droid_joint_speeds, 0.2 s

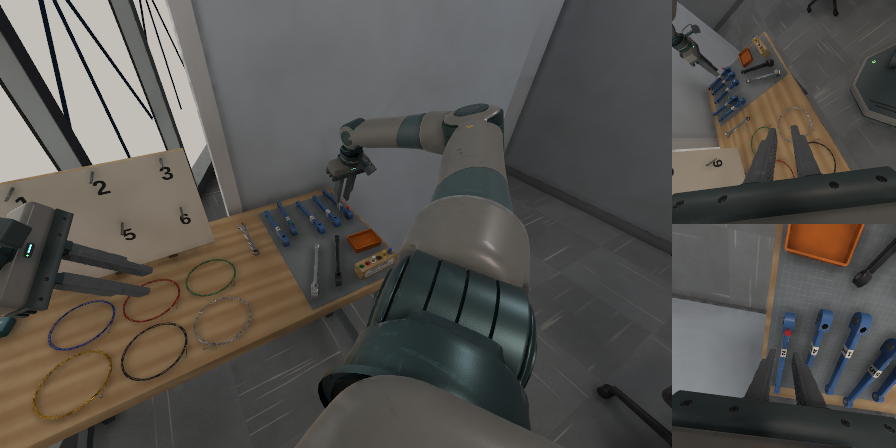R joints 4 92 -22 73 94 -58 16, 455 -839 59, 22 -14 -97, 54 84 0, 27. L joints 85 7 -75 93 -82 71 -64, 518 -213 253, -16 -56 -81, -55 73 -40, 24. Torso joints 691. Camera 93 -80 625, 35 -69 -63, -89 -45 0

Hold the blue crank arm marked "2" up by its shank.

[0.00, -0.21, 0.02, -0.09, -0.18, 0.04, -0.01, 0.79, 0.00, 0.01, 0.00, 0.01, 0.00, 0.00, 0.00, 0.81, 0.001]
